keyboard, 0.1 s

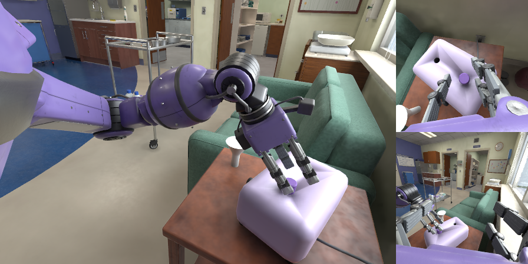R 353 64 177, -3 7 100, 99 15 2, 128. L 218 297 362, 59 81 -3, -4 0 -100, 56. Camera 486, 2 49 87, 100 -3 0

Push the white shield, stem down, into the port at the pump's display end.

L> a6 r3 w13 q2 z40
